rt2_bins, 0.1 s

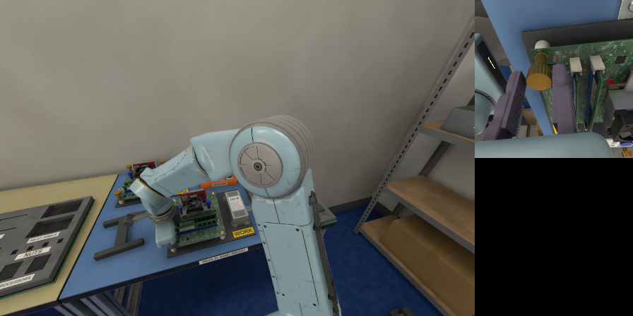R 395 270 47, 0 0 -100, 100 10 0, 29. Camera 26 160 527, 82 -23 -53, -28 -96 0

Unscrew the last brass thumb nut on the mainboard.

0 127 126 128 128 128 90 153
